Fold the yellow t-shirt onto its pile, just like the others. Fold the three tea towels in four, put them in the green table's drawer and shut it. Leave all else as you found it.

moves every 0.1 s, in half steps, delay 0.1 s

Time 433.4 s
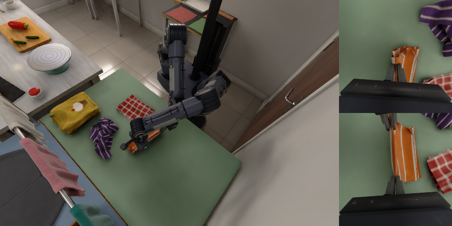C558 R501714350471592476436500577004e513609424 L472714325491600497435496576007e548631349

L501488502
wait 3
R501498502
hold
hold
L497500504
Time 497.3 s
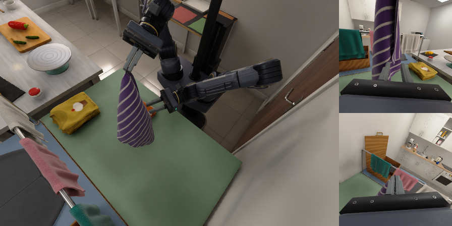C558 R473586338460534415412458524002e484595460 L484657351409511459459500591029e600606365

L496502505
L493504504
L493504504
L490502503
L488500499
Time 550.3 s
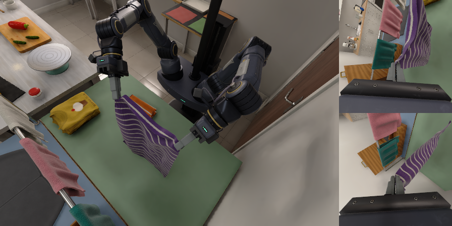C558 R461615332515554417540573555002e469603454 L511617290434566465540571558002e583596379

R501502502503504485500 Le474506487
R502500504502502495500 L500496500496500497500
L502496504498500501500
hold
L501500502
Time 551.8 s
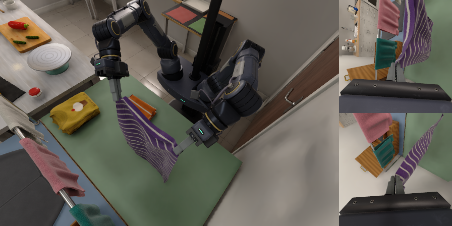C558 R461616331517555419549567556002e469603453 L511616288437569464546571554002e580597377

hold
hold
hold
hold
hold
hold
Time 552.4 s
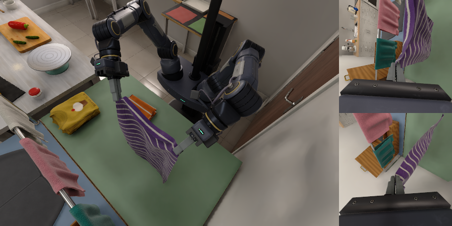C558 R461616331517555419549567556002e469603453 L511616288437569464546571554002e580597377

hold
hold
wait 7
R488520491496500505500 L494520485498500501500e485504492
R478544480490500507500e477516495 L488544470496500502500e472508490
R473562476490500507500 L484562466496500502500e467508490
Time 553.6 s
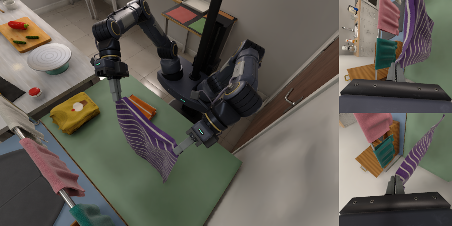C558 R460618330516554417547569555002e467604453 L510618286436568464546571553002e577598376

R479562482492500507500 L488560474496500502500e472506495
R490558494 L498558488496500502500e480500502
R502554504 L505554502498500501500e490498507
R514550517504500495500 L516552516504500495500e497496511
R523546531510500490500 L525546530511500492500e499494514
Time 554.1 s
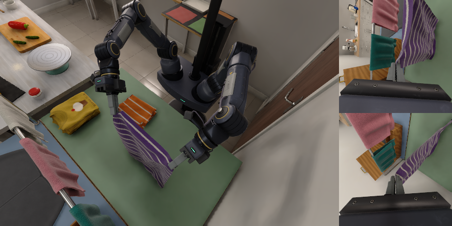C558 R457634327515551415545573552002e463606454 L509634281436567463545573552002e574598377

R532542542514500488500 L535540540514500488500e500490521
R539538547514500488500 L539536547514500488500e503488526
R542536548514500488500 L541534551512500489500e506488528
R542536548512500489500 L542536548512500489500e504490528
R540540549512500489500 L542538548512500489500e499490528
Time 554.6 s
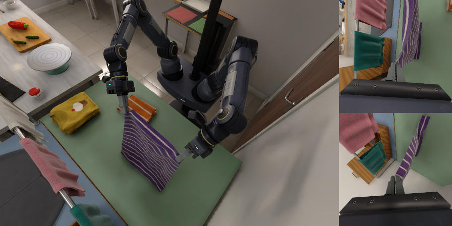C558 R466644337520558421552562559002e465603461 L517645292442576471551562560002e575594384

R539540547512500489500 L542540548512500489500e495492528
R539540547513500491500 L540540549510500490500e493492529
R541538546511500492500 L538538545510500490500e487494527
R541540546510500490500 L539538547510500490500e482494526
R539540547510500490500 L540540549510502490500e479496525
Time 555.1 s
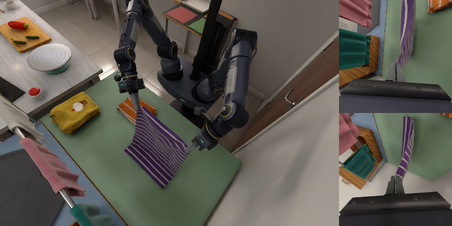C558 R476655348525564427557551565002e467600468 L528655303449583478556551565002e574592392

R539540547510498490500 L539540547510500490500e483496523
R541540546511498492500 L541540546510500490500e482498521
R541540546511500492500 L541538546510500490500e479500520
R541538546510500490500 L539538547511500492500e472502520
R540538549510500490500 L542538548511500492500e480500518
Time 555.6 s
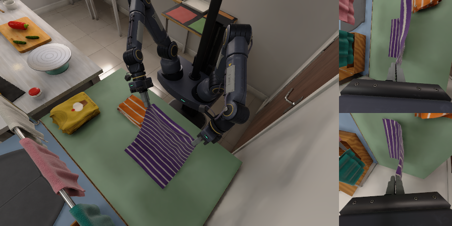C558 R486666360531568434560540569002e469599473 L538665314457589486560540569002e569592398

R539538547510500490500 L540538549510500490500e492498515
R541538546511500492500 L542538548510500490500e492500514
R541536546511500492500 L541536546510500490500e473504513
R542538548510500490500 L542538548510500490500e472506511
R539538547510500490500 L539536547510500490500
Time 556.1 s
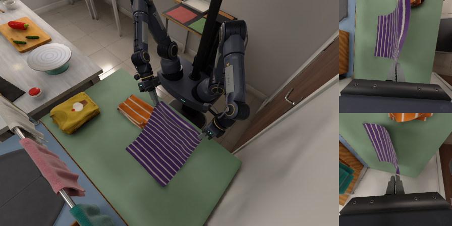C558 R496675371536571440563528572002e470598477 L548675326464593495563528572002e565592402

R542538548510498490500 L542538548511500492500
R541536546511498492500 L542536548511500492500
R541538546511500492500 L542538548510500490500
R537536544510500493500 L537534544509500491500e482504501
R525524530506500494500 L525522530508500493500e483504498
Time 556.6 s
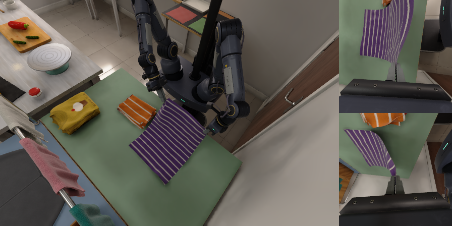C558 R506686383542573447565516574002e470598478 L558685338471596503564517575002e563592404

R509508513 Le489504497
L502500504
hold
hold
hold
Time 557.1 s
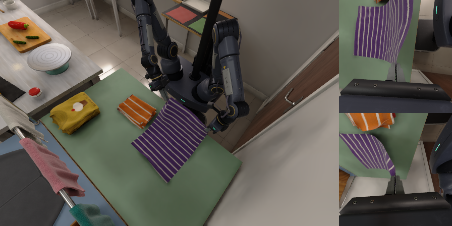C558 R508688386544574448565514575002e470598478 L560687341473596506565513575002e562593404

hold
hold
R502500499 L502500499
hold
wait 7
R483516482508500493500 L485514481508500493500e458518464
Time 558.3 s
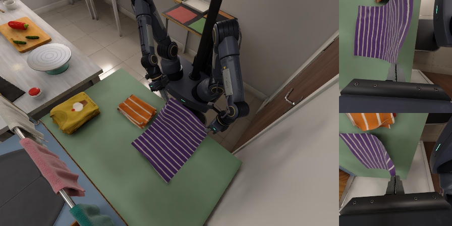C558 R508688385543574448565514575002e470598477 L560688340473596506565513575002e562593403

R466534462515500485500 L466532459515500485500e425536429
R450536445518500483500 L451536443518500483500e421548418
R447524444516500487500 L448524442516500487500e436548428
R450516445512500489500 L449516444513500491500
R451516447512502489500 L452516444510500490500
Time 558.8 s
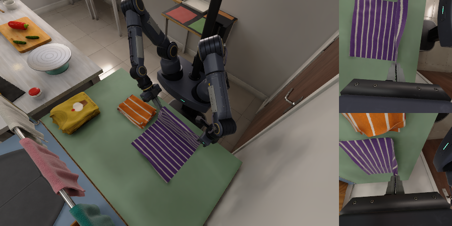C558 R497695373552574458565497576002e460606461 L549694327485597519565496575002e545604385

R451522447512502489500 L449522444510500490500
R454524450511500492500 L453526446511500492500
R455528451510500493500 L454530450510500493500
R458528452510500493500 L458530452508500493500
R460530456507500492500 L459530454508500493500
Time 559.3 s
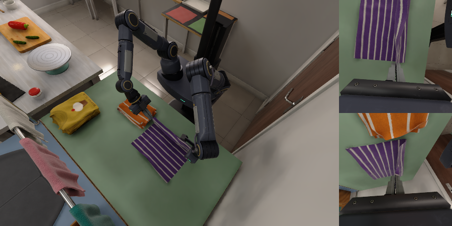C558 R484702359558574466565484574002e454617446 L536701313493596528565483574002e535619370

R462532459507500492500 L463532456508500493500
R464536463506502494500 L465536460506500494500
R468538465505502497500 L468538465504500495500
R472538470504500498500e484554463 L471538468503498496500
R473538471503500496500 L474536469504498498500
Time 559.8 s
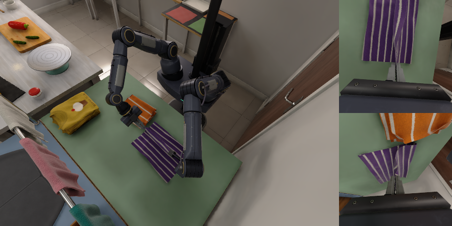C558 R475711349562573469564477573002e450630435 L527711302498594534564475573002e532634358

R474536473504500495500 L475536470504500498500
R476536472 L476536472504500498500
R479534475504500498500 L478536476501500497500
R480534479 L480534479
R482534483 L481534481500500500500
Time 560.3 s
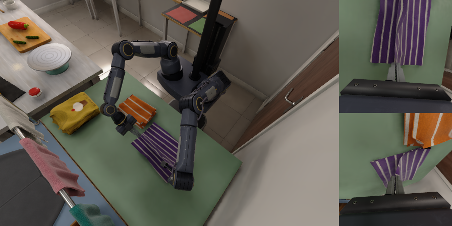C558 R469721342564572472563473573002e448642427 L521721295500593536563472573002e533648350

R482536483 L483534482
R484534484 L486534483
R486534483 L484534484
R487532484 L484534484
R488530486 L487532484
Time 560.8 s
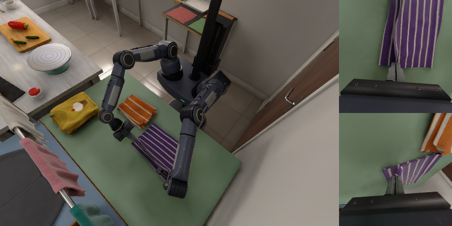C558 R465730337564572472563473573002e449653421 L517730290500593536563472573002e537660343

R491520491 L493518492
L497506499
hold
R500498504
hold
hold
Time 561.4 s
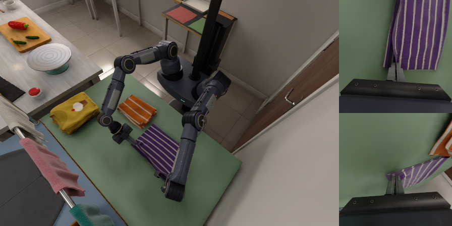C558 R464733336564572471563473573002e449656420 L516732288499593536563472573002e539665341

hold
hold
L503498505
L501498506
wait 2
L502498504
hold
R500498500500500500510 L501498502500500500507
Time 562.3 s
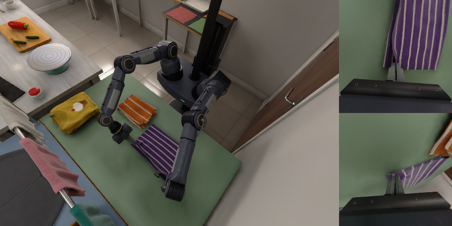C558 R464733336564572471563473573002e449656420 L516732289499593536563472573002e538664342

R499498498498500501507 L498498501498500501500
R496498497496500502513 L496498497496500502513
R495498496495500503500 L495496498496500505500
R495498496496500505510 L496496497496500505507
R495498496 L496498497496500505500
